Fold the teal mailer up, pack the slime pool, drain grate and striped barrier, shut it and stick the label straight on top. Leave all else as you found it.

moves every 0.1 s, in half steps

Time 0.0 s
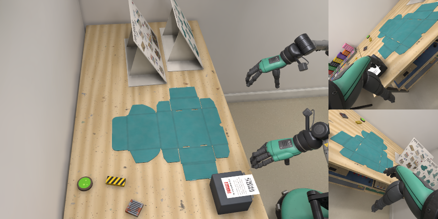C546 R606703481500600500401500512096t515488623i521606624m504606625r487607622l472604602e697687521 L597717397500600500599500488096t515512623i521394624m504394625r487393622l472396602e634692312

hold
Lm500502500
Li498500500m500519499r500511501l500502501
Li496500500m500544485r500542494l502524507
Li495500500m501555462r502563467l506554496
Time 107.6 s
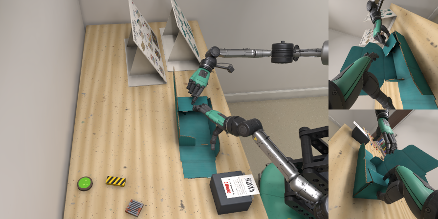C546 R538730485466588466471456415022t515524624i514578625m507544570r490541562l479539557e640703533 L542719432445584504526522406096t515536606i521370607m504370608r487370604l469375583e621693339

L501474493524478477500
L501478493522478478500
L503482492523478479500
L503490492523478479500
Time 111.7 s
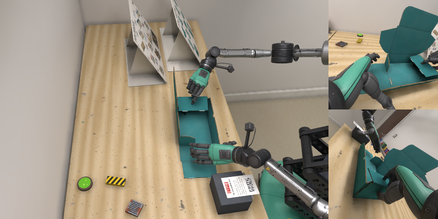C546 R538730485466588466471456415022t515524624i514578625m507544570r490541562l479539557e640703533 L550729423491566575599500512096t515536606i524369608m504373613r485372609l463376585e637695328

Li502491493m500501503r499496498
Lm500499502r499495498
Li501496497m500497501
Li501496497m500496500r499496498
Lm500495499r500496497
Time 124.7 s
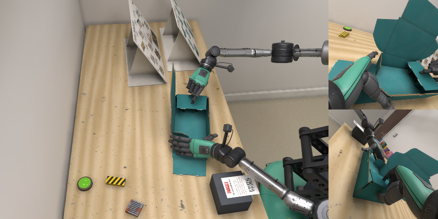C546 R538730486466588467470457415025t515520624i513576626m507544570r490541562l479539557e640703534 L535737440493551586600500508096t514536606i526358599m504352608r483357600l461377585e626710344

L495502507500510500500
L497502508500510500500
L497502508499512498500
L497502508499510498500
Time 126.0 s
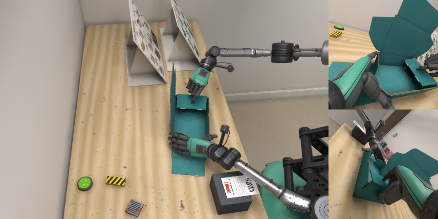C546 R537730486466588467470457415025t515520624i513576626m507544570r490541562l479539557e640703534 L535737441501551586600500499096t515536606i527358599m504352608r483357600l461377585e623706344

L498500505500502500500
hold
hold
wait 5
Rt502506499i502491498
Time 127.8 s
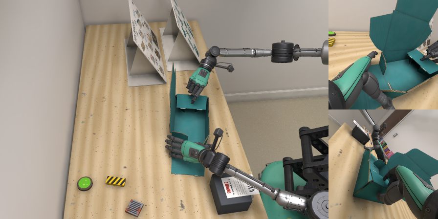C546 R537730487466588467470457415025t515520624i514577625m507544570r490541562l479539557e640702533 L532739433516564575598501478096t515536606i525358599m504352608r483357600l461377585e620703346

Rt502504500i502489499 L482504495500510500500
L487502502502510499500i501500501
L496502511502508499500
L500502513502506499500
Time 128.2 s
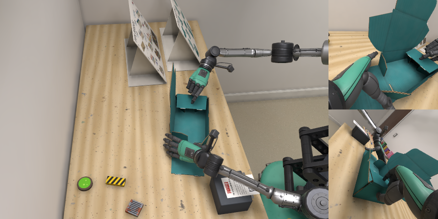C546 R537730486466588467470457415025t515520624i514576625m507544570r490541562l479539557e640702533 L531739434521564574596501472096t515536606i527358599m504352608r483357600l461377585e618705350

L501502515504506498500i499500500
L499502516504506498500i500499498
L499504516504506498500
Li500501500
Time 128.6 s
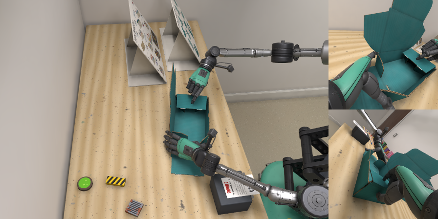C546 R537730486466588467470457415025t515520624i514576625m507544570r490541562l479539557e640702533 L531739437525561575595501467096t515536606i526357598m504352608r483357600l461377585e617706353

Li500501501
hold
hold
L501502506500494500500
L504502512502490499500
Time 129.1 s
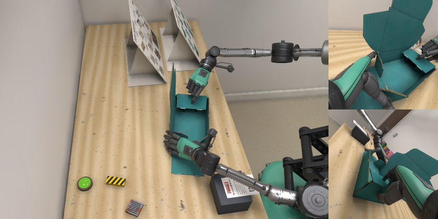C546 R537730486466588467470457415025t515520624i514576625m507544570r490541562l479539557e640702533 L531739437524561575595501469096t515536606i526359599m504352608r483357600l461377585e617706353

L504502513503488501500
L504500513503488501500
L505500515502488499500i501501502
L508500516502488499500i502502503
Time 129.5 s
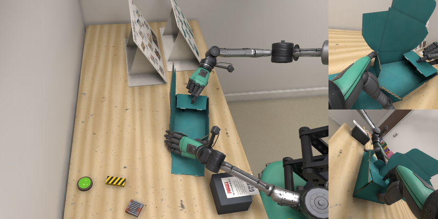C546 R537730486466588467470457415025t515520624i514576625m507544570r490541562l479539557e640702533 L532739440518560578597501477096t515536606i525357597m504352608r483357600l461377585e618706351

L508500516502490499500i503504505
L509500518502492499500i504506506
Rt502507499i502491499 L506500517502496499500i505503503
hold
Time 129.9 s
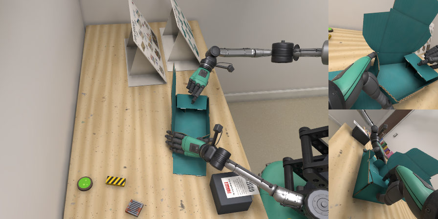C546 R538730486466588467470457415026t514518624i514575625m507544570r490541562l479539557e640702533 L533739441512558580599500485096t513536606i526358599m504352608r483357600l461377585e619705349

hold
hold
hold
Li495521516m500523514r504521515l509500501
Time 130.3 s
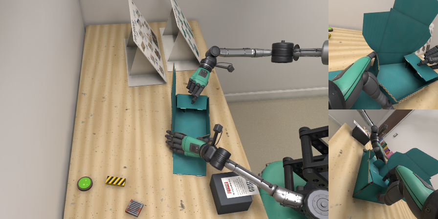C546 R538730486466588467470457415026t514519624i514575625m507544570r490541562l479539557e640702534 L533739441512558581599500485096t513536606i526357598m504353608r483358600l462376585e619705349

Lm500546518r504533521l510505506
Li496518513r503533518l508508509
Lt502499501i500509506m500520505r501513506l503510510
Lt501495504i501505502m501512503r501505501l501511510
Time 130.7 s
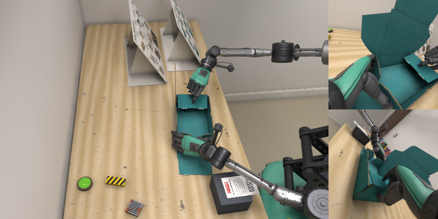C546 R538730487466588467471457415027t513517624i515575625m507544570r490541562l479539557e640702534 L533738442512558580599501485096t514536606i520375611m503387623r487388619l471385595e619705349

Rt502507500i501491500 Lt501494505i501503502r501501500
Lt501493505i501503502m501511502r501502501
Lt501493505i501503502
Rt503509499i501493499 Lt501492505
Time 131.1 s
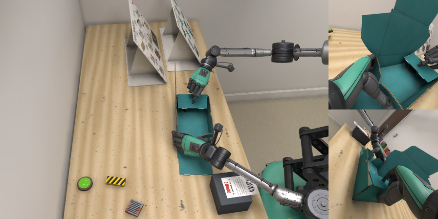C546 R538730486466588467471457415027t512516624i515573625m507544570r490541562l479539557e640702534 L533738442512558580599501485096t514534608i520377612m503387623r487388620l472392600e619705349

hold
Lt502492506i500504502m501511503
Lt502491506m501512503
hold
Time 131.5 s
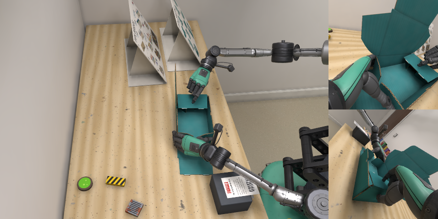C546 R538730487466588467471457415027t512516624i515573625m507544570r490541562l479539557e640702534 L533738442512558580599501484096t513532609i520380613m503388624r487389620l472392600e619705349

Lt502489506i501504502m501513502r500503501l500501500
Lt502489507i501505502r500504501
Lt502489507i501504502m501513502r500503501
Lt502489506i500504503m501513502r500503501l500501501
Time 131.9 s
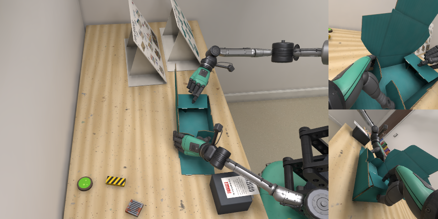C546 R538730487466588467471457415028t512516624i515573625m507544570r490541562l479539557e640702534 L533738442512558580599501484096t512523616i520384616m503391624r487392621l472393600e619705349

Lt503486506i500507505m501515502l500503503
Lt504486506i500508505m501516502r500502501l500504503
Lt503485505i500509504m501516501r500505501l500504503
Lt503484504i501510504m501517500l501505503
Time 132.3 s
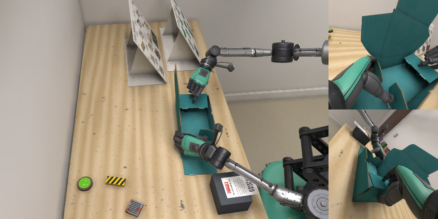C546 R538730487466588467471457414028t511515624i515573625m507544570r490541562l479539557e640702534 L533739442512558580599501485096t514507623i520393621m503398625r488396622l472397603e619705349

Lt502485503i501510504m501517500l501505503
Lt501486502i501509504m501517500r500503500l500504502
Lt501482501i500514505m501521499l500506503
Lt501477502i500520503m501527498r500503500l500509504
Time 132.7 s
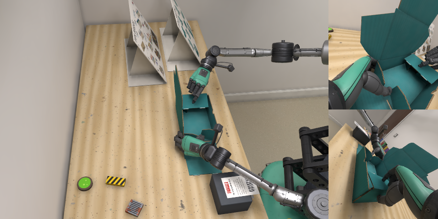C546 R538730487466588467471457414029t510514624i515573625m507544570r490541562l479539557e640702534 L533739442511558581599501485065t515488625i520405626m504410625r488400622l472404607e619705349

Lt501489502i501514501m501522499l500514503
Lt500501501i501507500l500512502
Lt499504500i501503500m501516500
Lt498506500i501501500m501514500l500501500
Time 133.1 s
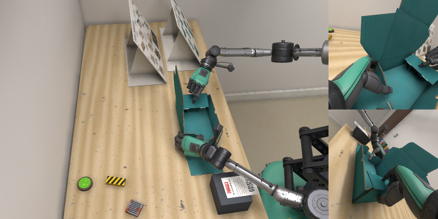C546 R538730487466588467471457414029t510514624i515573625m507544570r490541562l479539557e640702534 L532739442510558581599502486068t516493627i520408626m504412626r488401622l472417609e619705349

Lt498507499i501500499
Lt499506499i500499500m500512499r500499500
Lt504509498i499502501m500487500r500490498l502498500
Lt504518496i501485497m500485500r498485496l501488496
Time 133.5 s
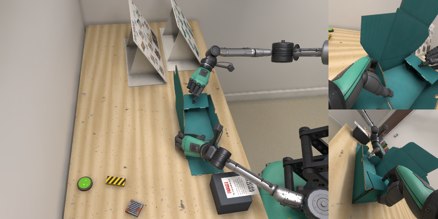C546 R538730487466588467471457414029t510514624i515573625m507544570r490541562l479539557e640702534 L533739442511558581599501486082t517503625i520405626m503407626r487395621l473415609e619705349

Lt503516496i502485496m501485499r498486496l501487496
Lt500511497i505486496m500485498r498486494l500489497
Li506486495m500485497r499486493
Li507487494m500485496r499486493l499495498
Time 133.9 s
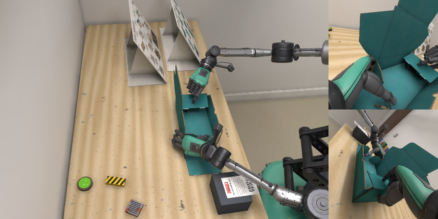C546 R538730487466588467471457414029t510515624i515573625m507544570r490541562l479539557e640702534 L533739442512558581599500485096t518517621i525384620m504387624r485376613l474402605e619706349

Li506487493m500485495r499490494l498494497
Li503494496m500485494r499493496
Li499494496m500487494r499494496l499496498
Rt504509500i501492499 Li495494496m500490495
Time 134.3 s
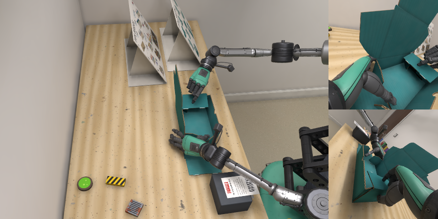C546 R538730487466588467471457415029t510515624i515573625m507544570r490541562l479539557e640702534 L533739443513558581599500485096t518517621i526376615m504369617r484366608l472396602e619706349

Li493494496m500493497r500497498
Li493495495m500495498
Li497495495m500496498
L499496498496498497500i503495496m500496498
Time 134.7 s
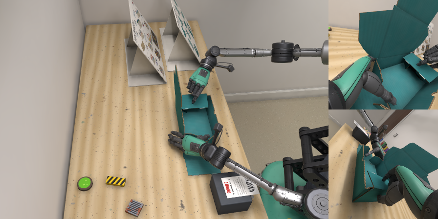C546 R538730486466588467471457415029t510515624i514574625m507544570r490541562l479539557e640702534 L533739443513558581599500485096t518517621i518372612m504362614r484364606l472396602e619706349

L501486488495490485500i510495496m500496498
L501476479494482474500i511495496m500496498e492460479
L501474475493480468500i511496496m500496498
L505476478493480468500i509496496m500496498
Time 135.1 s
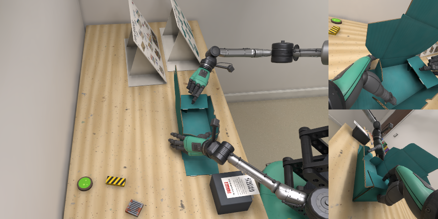C546 R538730486466588467471457415028t511516624i514575625m507544570r490541562l479539557e640703534 L534735439514558580598480497096t518517621i530369610m503356611r484364606l472396602e618699346

Rt502507500i502490499 L506478481491480469500i503495496m500497498
L515482490491478473500i495494495
L531490505492476484500t499503498i493495495
L542498517494476492500t499506497i495495495m501499499
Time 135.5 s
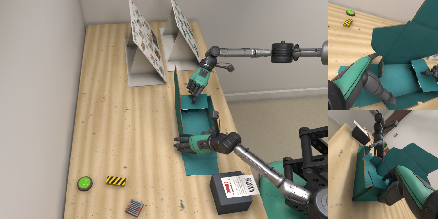C546 R538730486466588467471457415028t511516624i514575625m507544570r490541562l479539557e640703534 L539732438510561579593466514096t517519620i527363605m503354609r484364606l472396602e618695343

L543498523495478498500t499507497i499495495
L534500519495482498500t499506497i500495494
L522500513497488499500
L512500510499492498500i500497496
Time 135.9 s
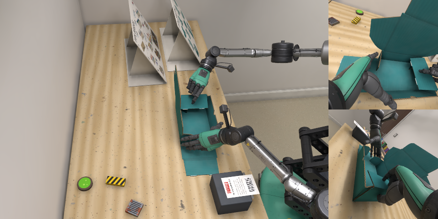C546 R538730486466588467471457415028t510516624i514575625m507544570r490541562l479539557e640703534 L546731441501563578590466526096t516526617i526360601m504353609r484364606l472396602e619695342

L504502504t500501500
L501502502
Li501496495
hold
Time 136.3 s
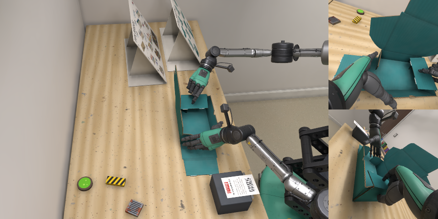C546 R538730486466588467471457415028t510516624i514575625m507544570r490541562l479539557e640703534 L546731442501563578590466527096t516524618i527357598m504353609r484364606l472396602e619695342

Rt501507499
hold
L497504499i500499499
L497506499499502503500
L497510499498502505500
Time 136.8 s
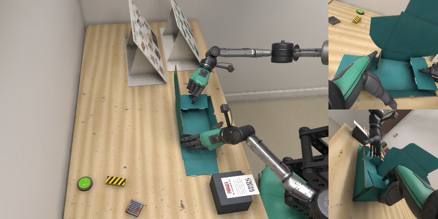C546 R538730486466588467471457415028t510516624i514575625m507544570r490541562l479539557e640703534 L546732442501563577590466527096t516525618i527355596m504353609r484364606l472396602e619695342

L496512497497502508500
L496512497499504507500
L496510497499504507500
L495508498498504505500
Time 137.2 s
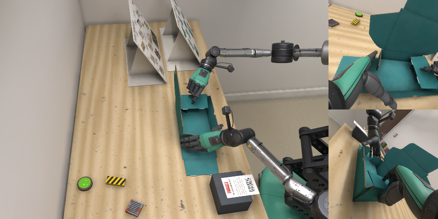C546 R538730486466588467470457415028t510517624i514575625m507544570r490541562l479539557e640703534 L546734441499564577593472525096t516525618i527355595m504353609r484364606l472396602e620696341

L491506500
L487502500501502502500e496494504
L483502502501504502500
L483502502501506502500t500502499
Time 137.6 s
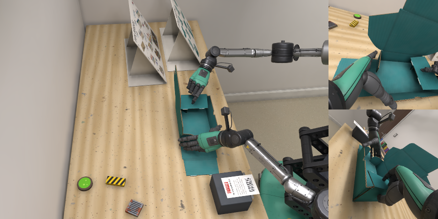C546 R538730486466588467471457415028t510517624i514575625m507544570r490541562l479539557e640702533 L543734441500564576594474523096t516526617i527355595m504353609r484364606l472396602e619695342

L487504504502508499500i500501501
L485502505502512499500t499502499
L485504505502514499500t499502498
L487504506502510499500i500502502
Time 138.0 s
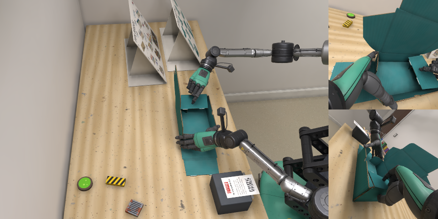C546 R538730486466588467470457415028t510517624i514575625m507544570r490541562l479539557e640702533 L541735442506563577595473514096t517528616i527356597m504353609r484364606l472396602e618695344

L491502504t498500500
L496500500500502500500t494496502
L497500499t494494503
Lt492493503i499500500
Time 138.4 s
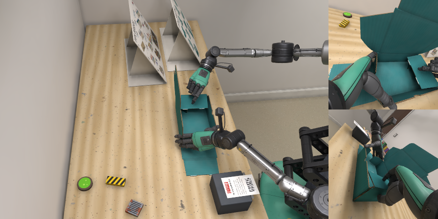C546 R538730486466588467470457415028t510517624i514575625m507544570r490541562l479539557e640702533 L541734443508563577595473512096t515528616i527358598m504353609r484364606l472396602e617695345

L496504500t494493503
L490506498t495493503
L486510498i501500500
L483510497t496492503
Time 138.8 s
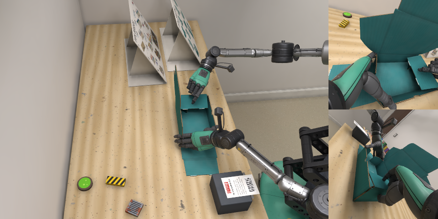C546 R538730486466588467470457415028t510517624i514575625m507544570r490541562l479539557e640702533 L540734443509563577595472512096t515528616i526358598m504353609r484364606l472396602e617695345

L483510497t496492504i502500500
Lt497491505
Lt498495502i502500499
Lt494493502
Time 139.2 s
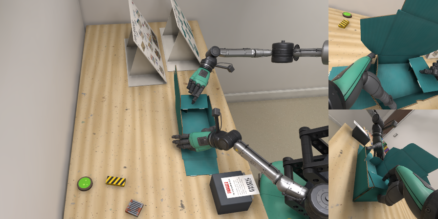C546 R538730486466588467470457415028t510517624i514575625m507544570r490541562l479539557e640703533 L538735443509563577595472512096t516527617i527358598m504353609r484364606l472396602e616695346

Lt493493502i501499499
Lt498496502i498504505m500509507
Lt500499501
Lt500501500i498504505m500509506
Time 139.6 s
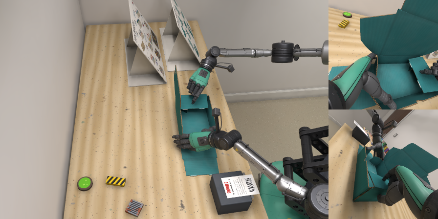C546 R538730486466588467470457415028t510517624i514575625m507544570r490541562l479539557e640703533 L538735443509563577595472512096t515527616i526361601m504360614r484364606l472396602e616696346

Lt498502499m500506504
Lt497502499m500505503
L498502501t497500500m500505502
Lt497498501
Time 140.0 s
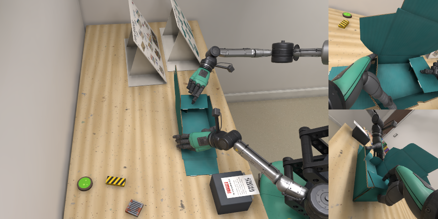C546 R538730486466588467471457415028t510517624i514575625m507544570r490541562l479539557e640702533 L538735443508563577595473512096t515530614i525362603m504367618r484364606l472396602e616696346

Lt497497502
Lt498496502
Lt497495502
Lt495494502
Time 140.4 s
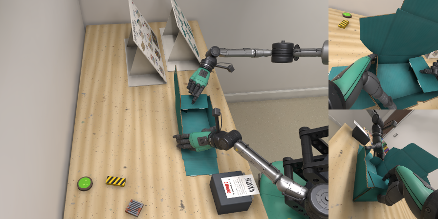C546 R538730486466588467470457415028t510517624i514575625m507544570r490541562l479539557e640702533 L538735443509563577595472512096t515529615i525362603m504369618r484364606l472396602e616696346

Lt498494503
Lt500495503
Lt509500501i501495495m500489493
Lt510500501
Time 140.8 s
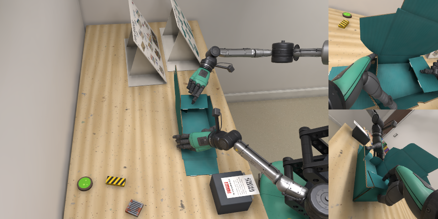C546 R538730486466588467470457415028t510517624i514575625m507544570r490541562l479539557e640702533 L538735443509563577595472512096t519528616i526359601m504363615r484364606l472396602e616696346

Lt512503499i501496495m500490494
Lt504504498i501498497m500494496
Lt496503498m500495497
Lt492503498
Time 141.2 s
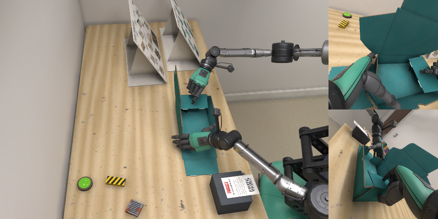C546 R538730486466588467471457415028t510517624i514575625m507544570r490541562l479539557e640702533 L538735443508563577595473512096t523531615i527356597m504353609r484364606l472396602e616696346

Lm500499499
hold
Lt499500500
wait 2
L498498496496492497500
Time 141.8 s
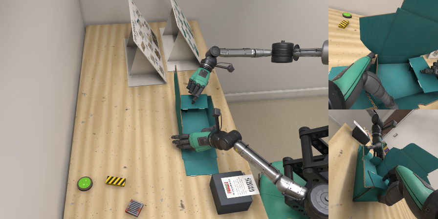C546 R538730486466588467471457415028t510517624i514575625m507544570r490541562l479539557e640702533 L538735443508563577595473513096t519531614i527356596m504353609r484364606l472396602e616696346

L499496494491486496500
L501494493488482495500t499500500
L504496494488484495500
L512498496491488496500t499500500
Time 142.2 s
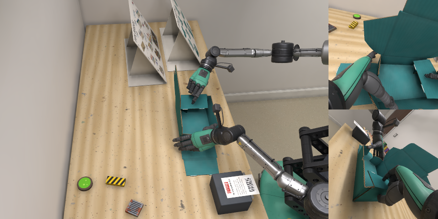C546 R538730486466588467471457415028t510517624i514575625m507544570r490541562l479539557e640702533 L539734441501569573592471526096t518531614i527356596m504353609r484364606l472396602e616695346

L521500501495494498500t499500500
L525502501
L525504501498498501500
L516506501496498502500
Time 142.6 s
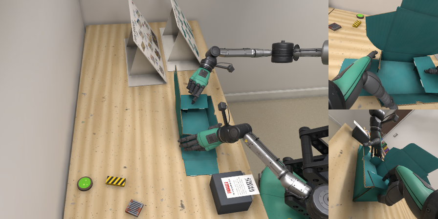C546 R538730486466588467471457415028t510517624i514575625m507544570r490541562l479539557e640702533 L544734441499570571591472529096t518531614i527356596m504353609r484364606l472396602e617694345

L504508500497500504500
L498508501498502505500
L496510500499502507500
L497510499499500507500
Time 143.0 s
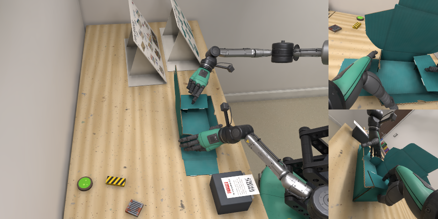C546 R538730486466588467470457415028t510517624i514575625m507544570r490541562l479539557e640702533 L544736441497571570593476529096t519532614i527356596m504353609r484364606l472396602e618695344

L496510497498500505500t499500500
L493508499497500504500t497499500e496496502
L487508500t496498501
L485506501t494497502
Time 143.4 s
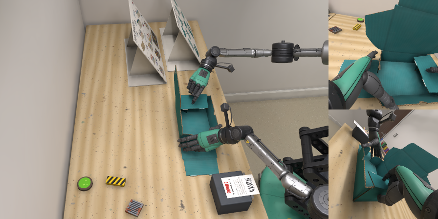C546 R538730486466588467470457415028t510517624i514575625m507544570r490541562l479539557e640703533 L543736441495572570593478529096t520534612i527356596m504353609r484364606l472396602e617695344

L485508501t491494504
L484508499500500500500t490494504
L484510499498502501500t489492503
L485512501498506501500t488494502
